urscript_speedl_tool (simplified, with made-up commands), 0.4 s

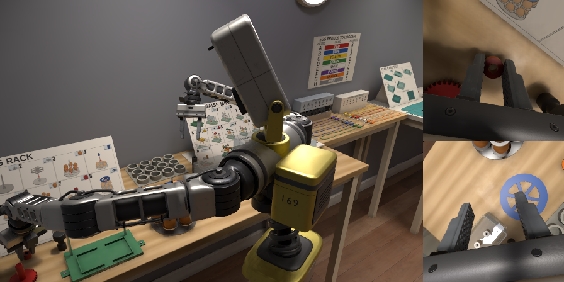R -81 494 1145, -5 88 -47, -99 0 11, 51. L -557 708 748, -25 95 18, 59 0 81, 22. Base. Camera 1617, 0 41 91, 100 0 0

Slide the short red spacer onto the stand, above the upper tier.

right: speedl(in_tool([0.000, 0.000, 0.000, 0.00, 0.00, 0.00]), a=5)
right: rq_move(137)
left: speedl(in_tool([0.002, 0.115, -0.176, 0.00, 0.00, 0.00]), a=5)
left: rq_move(254)
set_base([0.000, 0.000, 0.000])
